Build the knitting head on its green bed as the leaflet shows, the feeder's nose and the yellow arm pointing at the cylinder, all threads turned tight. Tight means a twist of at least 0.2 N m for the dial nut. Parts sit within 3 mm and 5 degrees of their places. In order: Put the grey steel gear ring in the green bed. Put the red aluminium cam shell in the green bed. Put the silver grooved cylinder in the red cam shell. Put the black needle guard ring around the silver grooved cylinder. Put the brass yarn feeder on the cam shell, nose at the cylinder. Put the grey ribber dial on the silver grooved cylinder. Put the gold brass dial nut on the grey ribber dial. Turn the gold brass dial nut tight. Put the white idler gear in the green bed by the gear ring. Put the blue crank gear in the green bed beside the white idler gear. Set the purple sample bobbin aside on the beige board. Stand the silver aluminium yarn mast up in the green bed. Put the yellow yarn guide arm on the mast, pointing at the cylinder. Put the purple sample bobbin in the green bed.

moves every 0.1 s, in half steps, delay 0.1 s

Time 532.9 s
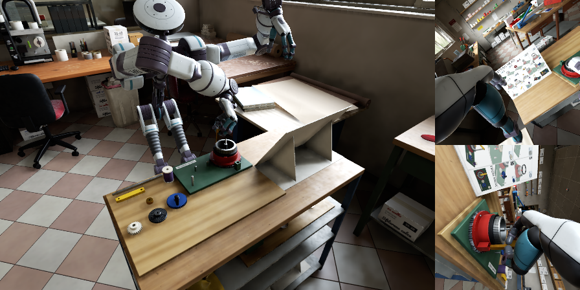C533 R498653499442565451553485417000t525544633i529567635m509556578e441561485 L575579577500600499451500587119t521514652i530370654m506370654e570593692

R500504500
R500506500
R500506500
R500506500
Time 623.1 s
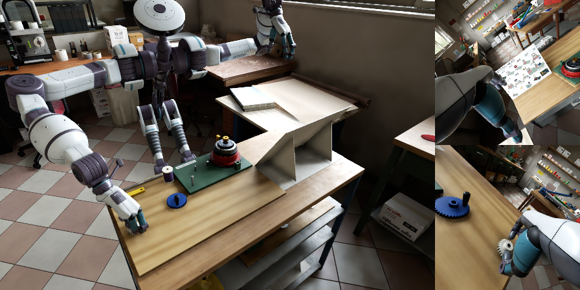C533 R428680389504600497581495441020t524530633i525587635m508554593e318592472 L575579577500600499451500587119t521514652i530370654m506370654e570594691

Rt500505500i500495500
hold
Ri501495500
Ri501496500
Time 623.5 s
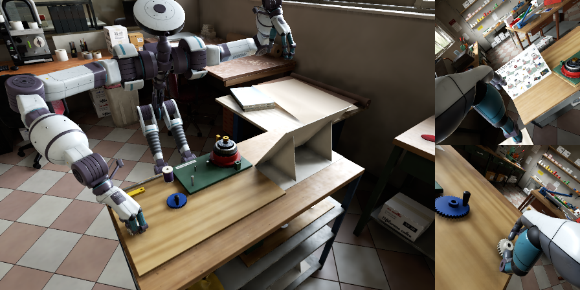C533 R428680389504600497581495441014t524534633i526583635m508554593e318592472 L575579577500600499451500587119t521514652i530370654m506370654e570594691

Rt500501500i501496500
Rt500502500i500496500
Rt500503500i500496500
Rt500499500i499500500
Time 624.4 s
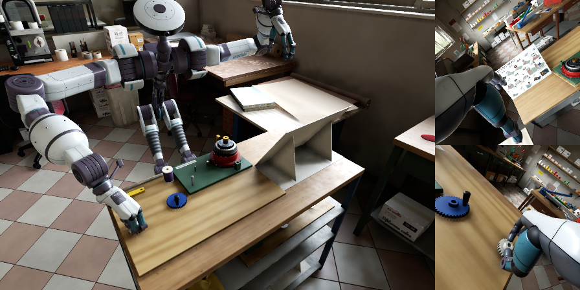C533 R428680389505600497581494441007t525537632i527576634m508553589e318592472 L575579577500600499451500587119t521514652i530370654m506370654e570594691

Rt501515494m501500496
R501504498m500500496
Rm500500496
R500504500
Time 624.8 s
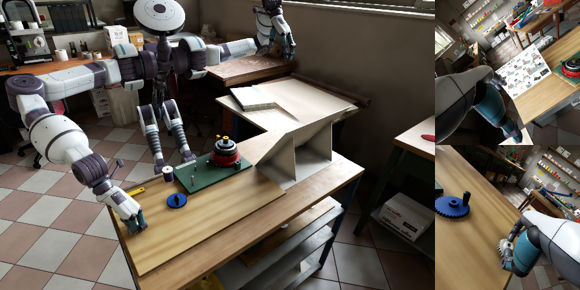C533 R428680389505600497581494441007t524537633i526576635m509554584e319592472 L575579577500600499451500587119t521514652i530370654m506370654e570594691

Rm500501497
hold
hold
Rm500501498
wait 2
R502480501
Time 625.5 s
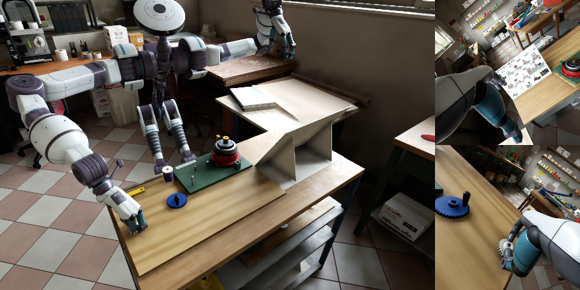C533 R428680389505600497581494441008t524538633i526577635m509555579e318592472 L575579577500600499451500587119t521514652i530370654m506370654e570594691

R506462507
R522454532
R540462560e497476505
R556466579e501472503
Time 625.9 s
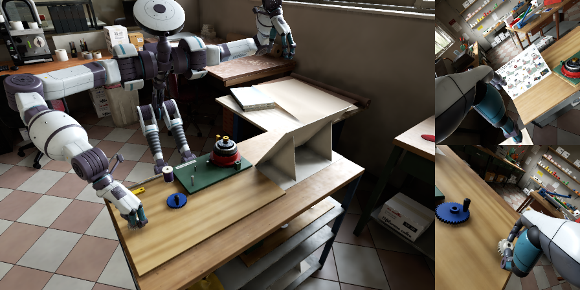C533 R431674394505600497581494441008t524538633i526577635m509555579e317589473 L575579577500600500451500587119t521514652i530370654m506370654e570594691

R563468584e507474499
R565472587500500500500e510476498
R565470587
R562474590
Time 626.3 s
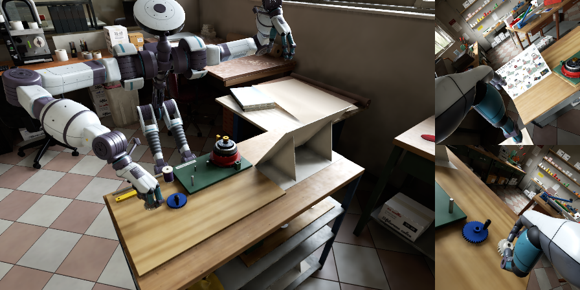C533 R443667411505600496580494441008t524538633i526577635m509555579e319584473 L575579577500600500451500587119t521514652i530370654m506370654e570594691

R565468587e524480491
R564470587e529478489 Le499498502
R565470589e537480486
R565470589e540480485
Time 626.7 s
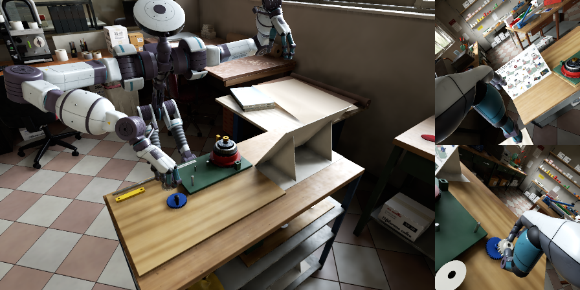C533 R456661429504600496580494441008t524538633i526577635m509555579e324580471 L575579577500600499451500587119t521514652i530370654m506370654e570594691

R563474588e542482484
R564470587e547478484
R565472589e554478483
R565472589e560472484
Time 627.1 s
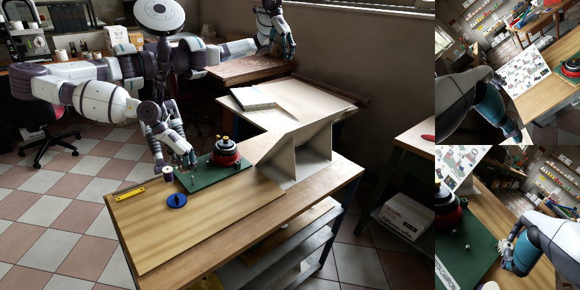C533 R469655447504600496580494441008t524538633i526577635m509555579e334576467 L575579577500600500451500587119t521514652i530370654m506370654e570594691

R563474588e567474484
R564478587e571476484
R560494585e576486484
R546534563e563508483
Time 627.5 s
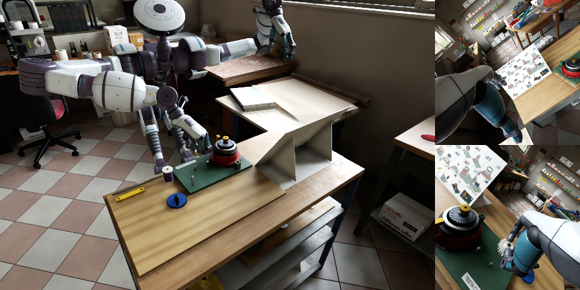C533 R482650465504600496580494441008t524538633i526577635m509555579e348572464 L575579577500600500451500587119t521514652i530370654m506370654e570594691

R527576537e548536482
R509588513i503485492e529550485
R503572503e514542489 Le500502500
R498538499
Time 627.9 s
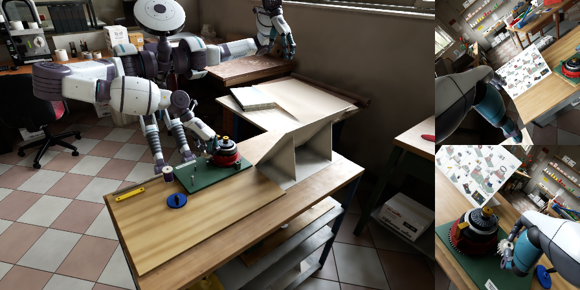C533 R487664472504600497581495441008t524538633i526576635m509555579e356579461 L575579577500600500451500587119t521514652i530370654m506370654e570593691

R497518501
hold
hold
hold
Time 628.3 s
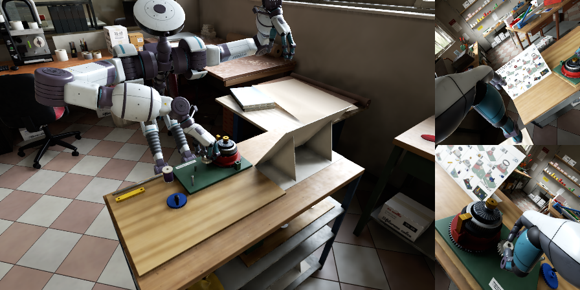C533 R487667472504600497581495441008t524538633i527576635m509555579e356580461 L575579577500600499451500587119t521514652i530370654m506370654e570594691

R502504501
R504508502501498498500
R504510502
R501510498
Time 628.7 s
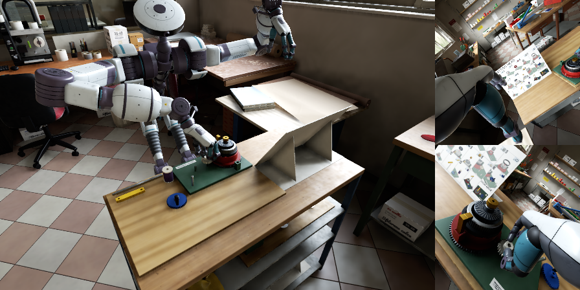C533 R488668472505600497581494442008t524538633i527576635m509555579e356582461 L575579577500600499451500587119t521514652i530370654m506370654e570594691

R500512500
R500512500
R500512500
R500512500
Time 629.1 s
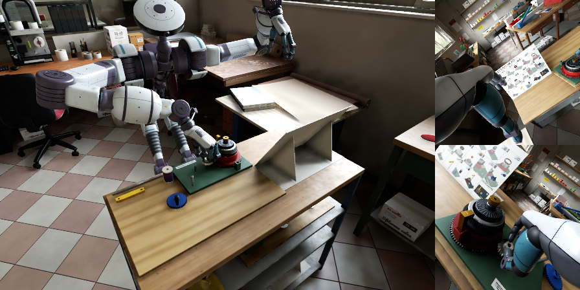C533 R488670472505600497581494442008t524538633i527576635m509555579e356583460 L575579577500600499451500587119t521514652i530370654m506370654e570594691

R500512500
R500512500
R500512500
R500512500e503502499
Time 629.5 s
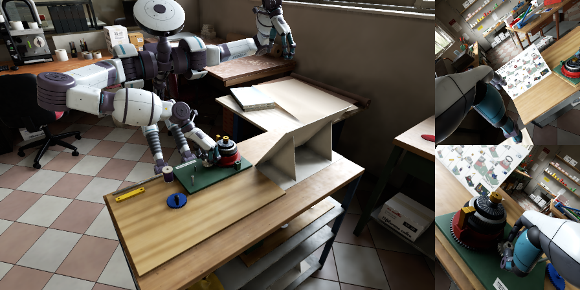C533 R488673472505600497581494442008t524538633i527576635m509555579e356585460 L575579577500600499451500587119t521514652i530370654m506370654e570594691

R500512500e503498499
R500512500e503500499
R500512500e503508499
R500510500
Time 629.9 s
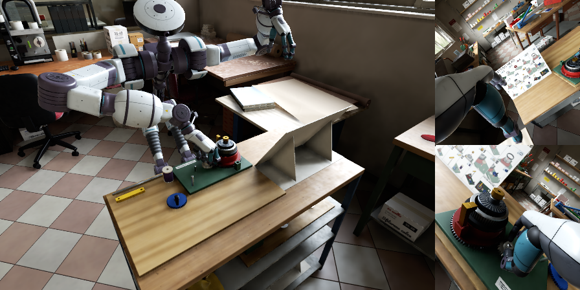C533 R488675472505600497581494442008t524538633i527576635m509555579e357585460 L575579577500600499451500587119t521514652i530370654m506370654e570594691

R500500500
hold
hold
hold
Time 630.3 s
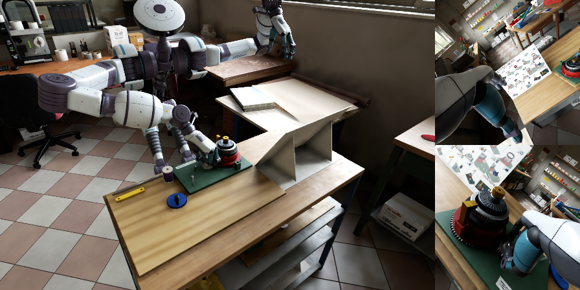C533 R488676472505600497581494442008t524538633i527576635m509555579e357586460 L575579577500600499451500587119t521514652i530370654m506370654e570594691

hold
hold
Rt502513495i502487493
Rt501506498i501494497
Rt500499500i501500500
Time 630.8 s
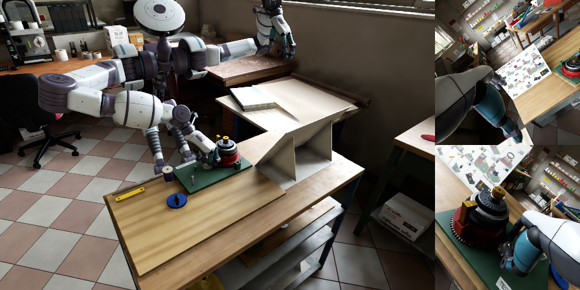C533 R488676472505600497581494442008t524537633i526576635m509555579e357586460 L575579577500600499451500587119t521514652i530370654m506370654e570594691

Ri500501500
Rt500499500
Rt500499500i500501500
Rt500498500i500502500
Rt500494501i499507500m500499502
Rt500494500i499507500m500499507
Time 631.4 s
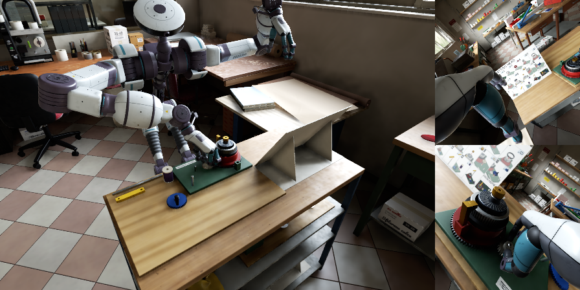C533 R488676472505600497581494442012t524535633i527579635m509555579e357586460 L575579577500600499451500587119t521514652i530370654m506370654e570594691

Rt500497500m500500507
Rt500501500m500500508
R498484499m500500507
R497464501i500499500m500500506
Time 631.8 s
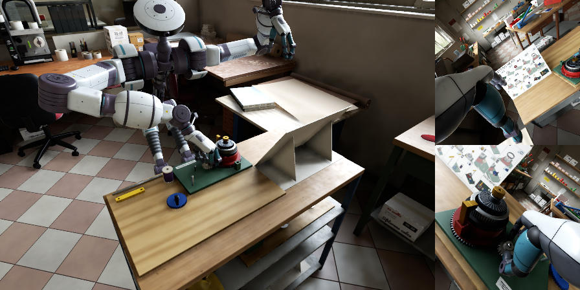C533 R488676472505600497581494442019t524531634i526586635m509554588e357585460 L575579577500600499451500587119t521514652i530370654m506370654e570594691

R497446501e490468507
R497444503e494462508
R497460501
R499484502
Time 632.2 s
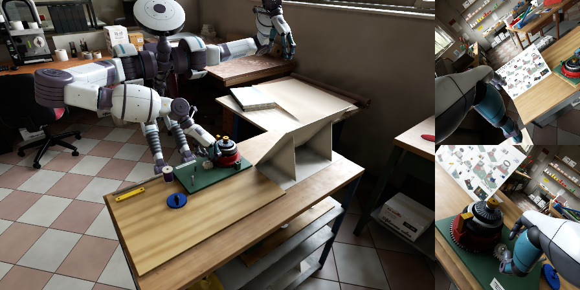C533 R487665472505600497581494442017t524532634i526585635m509555592e355579461 L575579577500600499451500587119t521514652i530370654m506370654e570594691

hold
R501500498
hold
Rt501498502i499503504
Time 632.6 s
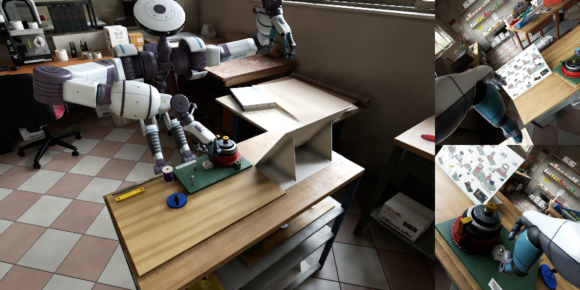C533 R487664472505600497581494442017t524532634i526585635m509555592e355579461 L575579577500600499451500587119t521514652i530370654m506370654e570594691

Rt501490512i497514514
Rt501474519i496530518
Rt499465515i498533512
Rt499470506i500524503
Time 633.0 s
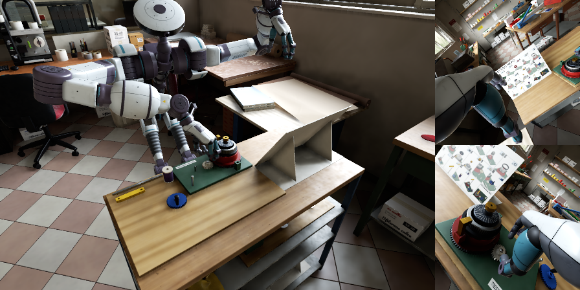C533 R487664472505600497581494442049t525513650i522610653m509555592e355579461 L575579577500600499451500587119t521514652i530370654m506370654e570594691

Rt497482500
Rt498492499i500507499
Rt498496499
hold
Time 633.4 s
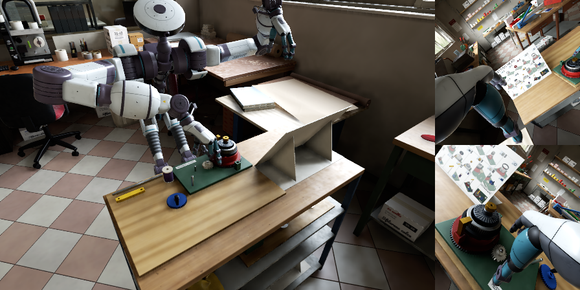C533 R487664472505600497581494442083t522488652i522629653m509555592e355579461 L575579577500600499451500587119t521514652i530370654m506370654e570594691

R499490497t500506501i500491502
R497468492500498500500t500510501i499488501
R488458474499490502500t500512501i500489501
R473470444499476502500t500511500i500493499e449476516
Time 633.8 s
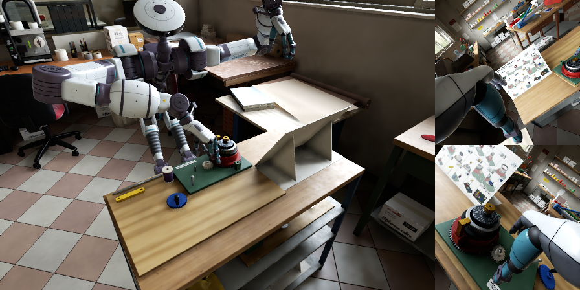C533 R487660471505600497582494443070t522495653i521617656m509555592e352576462 L575579577500600499451500587119t521514652i530370654m506370654e570594691

R460488415501466503500t500511500i500493499
R455496402502460501500t500511500i500491500
R457498403502460501500t500511500i500490500
R459498408502464501500t500510500i500490500
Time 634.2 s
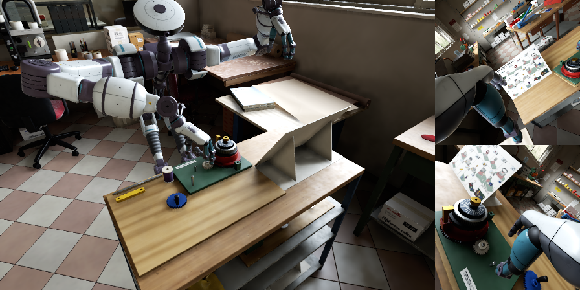C533 R479658455504600498593496464051t522509653i522607655m509555592e340575466 L575579577500600499451500587119t521514652i530370654m506370654e570594691

R461498414501466503500t500510500i500489500e468538503
R460500411499464502500t500509500i500489500e475562497
R455500407499460502500t500509500i501489500e485564495
R454500404501460503500t500509500i501490500e498550495
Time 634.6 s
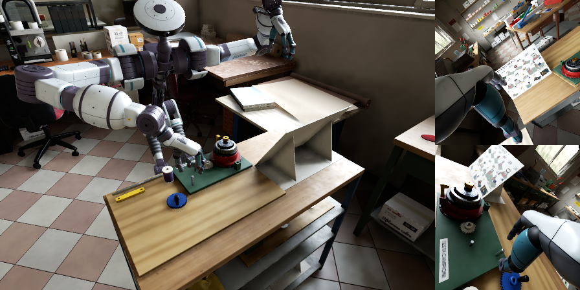C533 R471657437503600499599497489032t522521653i522593655m509555592e335585466 L575579577500600499451501587119t521514652i530370654m506370654e570594691

R457500407501462503500t500509500i501494500e516540490
R464498420499466502500t500499500i500498500e523532489
R474500437499472502500t500506498i501491498m500500499e521522492
R485498465499484502500t500501500i500498500m500500501
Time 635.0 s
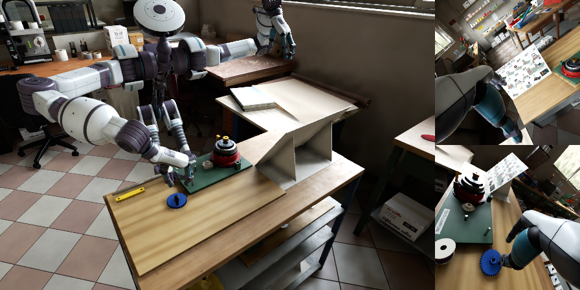C533 R462657419503600500599497515022t522528653i523585655m509555592e338592464 L575579577500600499451500587119t521514652i530370654m506370654e570594691

Rt500504500
Rt500503500i500497500m499500500
Rt501512497i502489497m500499496
R500504500t500501500i500501500m499500500
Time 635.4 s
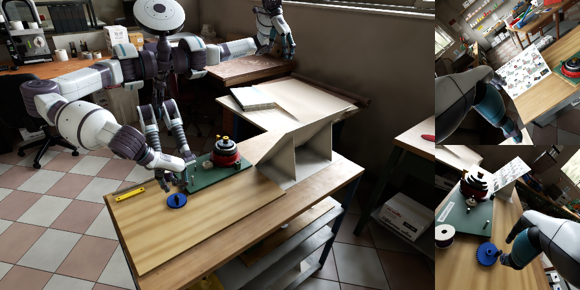C533 R461657416502600500598498519014t522533653i523580654m508554592e339592464 L575579577500600500451500587119t521514652i530370654m506370654e570593691

R499520497499498502500i499506501m500500501
R499538497499496502500
R499552497
R499554497500498500500e509520495
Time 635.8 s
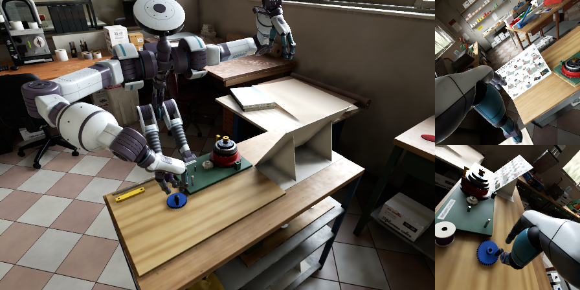C533 R461662416501600500598499521015t522533653i523583655m508554592e340595463 L575579577500600499451500587119t521514652i530370654m506370654e570593691

R500546500500498500500
R500532500
R502516501
hold
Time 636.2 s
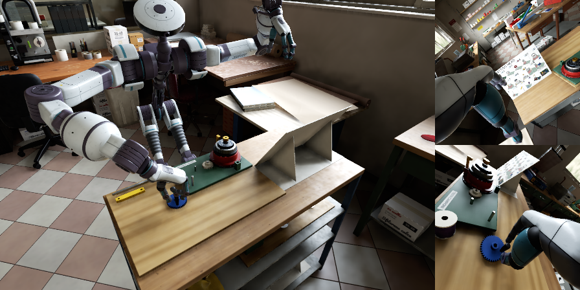C533 R461670416501600500598499522015t522533653i523583655m508554592e341598463 L575579577500600499451500587119t521514652i530370654m506370654e570594691

hold
Rt500502500i500499500
Rt500505500i500496500
hold
Rt500504500i501496500
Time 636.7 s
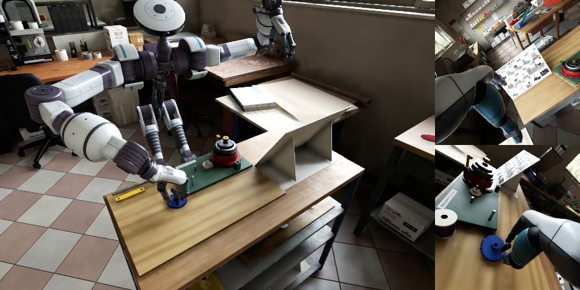C533 R461671416501600500598499522011t522536653i523581655m508554592e341598463 L575579577500600499451500587119t521514652i530370654m506370654e570594691

Rt500503500i501496500
Rt499503500i500496500
Rt499503500i500496500
Rt500504500i500495500
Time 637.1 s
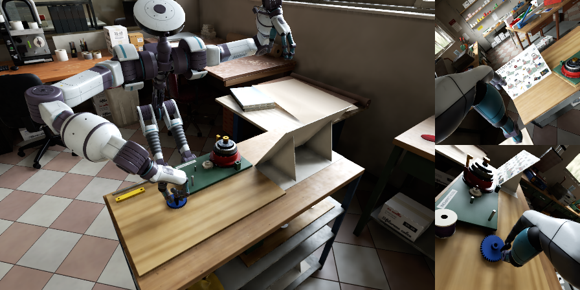C533 R461671416501600500598499522004t521540653i524576655m508554592e341598463 L575579577500600499451500587119t521514652i530370654m506370654e570594691

Rt500504500i500498500
Rt501503499i501496499
Rt501512496i502487495m500500497
Rt502520493i503479492m500499496
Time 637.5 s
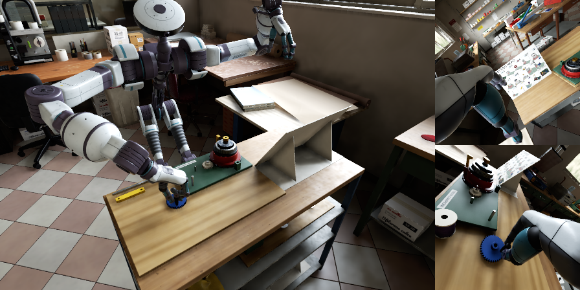C533 R461671416501600500598499522001t521542653i524573655m508554592e341598463 L575579577500600499451500587119t521514652i530370654m506370654e570594691

Rt502522492i504478492m500500496
Rm500500496
Ri504479492m500500496
Rm500500496
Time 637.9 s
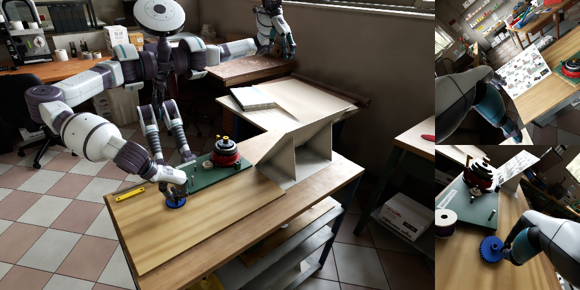C533 R461671416501600500598499522000t520543652i525573655m508554586e341598463 L575579577500600499451500587119t521514652i530370654m506370654e570594691

Rt504521493m500500496
R500496500
R500478500m500500496
R500456500
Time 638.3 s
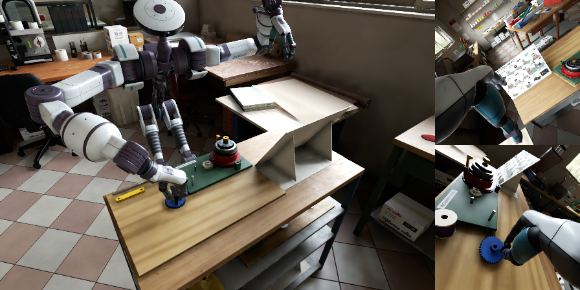C533 R461669416501600500598499522000t521543653i525573655m508554582e340598463 L575579577500600500451500587119t521514652i530370654m506370654e570594691

R500430500500506500500e489464506
R499416502500512500500m500502498e486456507
R500406509500518500500e483452508
R503414517500520500500e479452512
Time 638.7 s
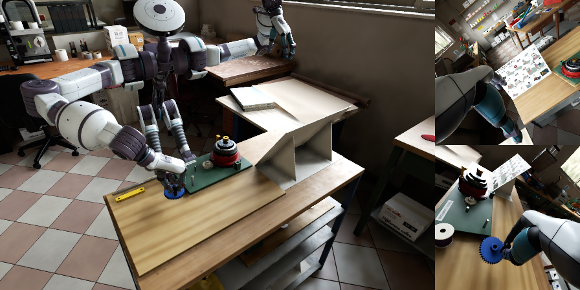C533 R461653416501600500599499514001t521543653i525573655m508556579e338590464 L575579577500600499451500587119t521514652i530370654m506370654e570594691

R504440524500526500500
R506468529500532500500
R506492534502536501500
R507496536500536500500t505521493
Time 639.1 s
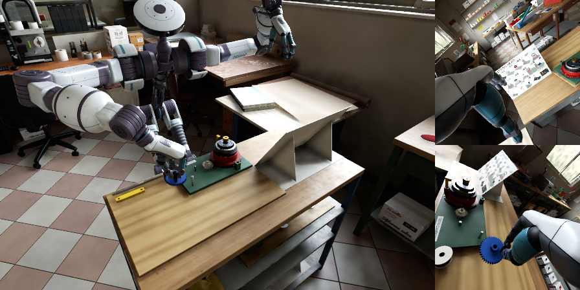C533 R462645422501600500600499493001t521543653i525573655m508556578e333582467 L575579577500600499451500587119t521514652i530370654m506370654e570594691

R507502543500536500500
R509506548500538500500e485464513
R509508548501538498500e491466511
R510508549500538500500e494470508
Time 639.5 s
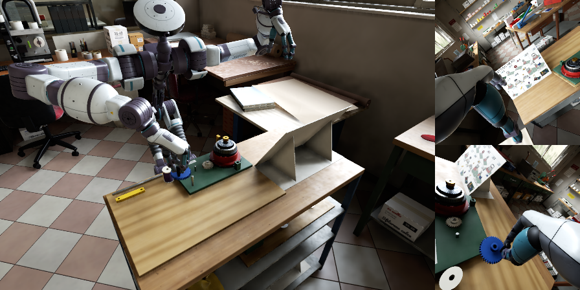C533 R464646431500600500594499467001t521543653i525573655m508556578e330576469 L575579577500600499451500587119t521514652i530370654m506370654e570594691

R509508548500536500500e502474505
R510510549500536500500e508480502
R509510548500538500500e513482500
R510510549500538500500e520486496
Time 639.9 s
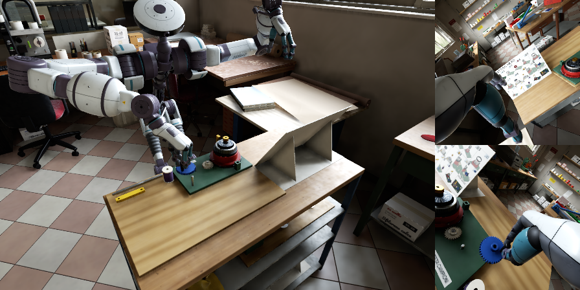C533 R465648441500600500582499443001t521543653i525573655m508556578e331572470 L575579577500600500451500587119t521514652i530370654m506370654e570594691

R510508549500538500500e525486494
R510510549500538500500t505522493e530486492
R510510549500538500500
R510510549500538500500
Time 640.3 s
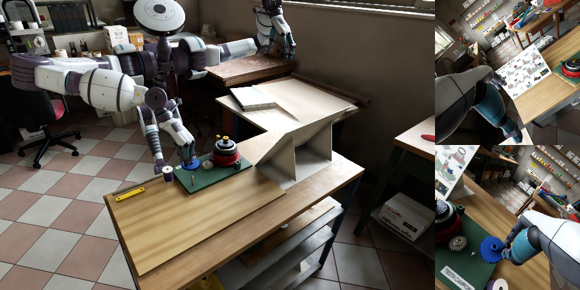C533 R467650451501600499564499423001t521544653i525573655m508556578e337569468 L575579577500600500451500587119t521514652i530370654m506370654e570594691

R510510546500538500500
R509514542500534500500
R506528529499522502500e543496489
R503538517501510503500
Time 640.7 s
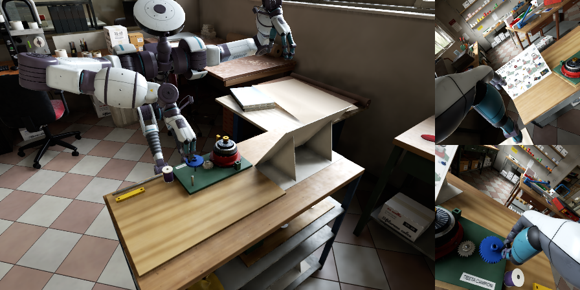C533 R469654459501600499545499411001t521544653i525573655m508556578e345569466 L575579577500600500451500587119t521514652i530370654m506370654e570594691

R501528507t506521492
hold
R500498500500500500500
R500498500
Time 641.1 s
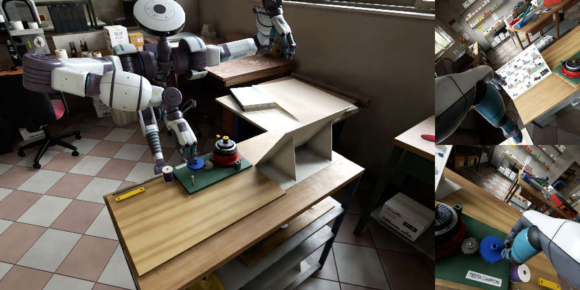C533 R469657460500600499544499410001t522543653i525573655m508556578e347570465 L575579577500600500451500587119t521514652i530370654m506370654e570594691

hold
R496504500498500499500
R493506501496500500500
R493510501
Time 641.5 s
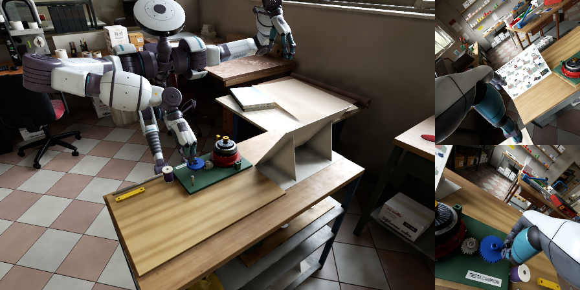C533 R469658460500600498544498410001t523543653i525573655m508556578e347570465 L575579577500600499451500587119t521514652i530370654m506370654e570594691

R497510501498500499500
R500512500
R500510500
R500512500
